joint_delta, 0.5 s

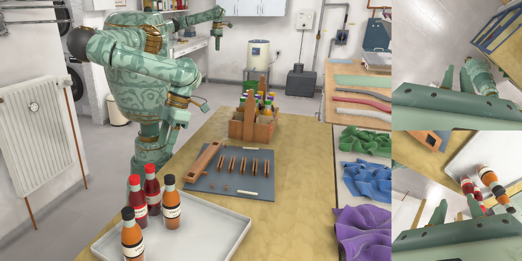R joints 78 122 -91 116 -134 112 -65, 116 -606 1060, -32 -11 -94, 39 -92 -2, 47. L joints 88 78 -71 94 137 -130 64, 414 494 1160, 0 0 -100, 3 -100 0, 16. Torso joints 419. Base. Camera 166 -1339 1440, 5 91 -42, 100 -6 -2

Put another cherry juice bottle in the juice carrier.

R485518480380508460439500 L499500500500499501499500 B500500500
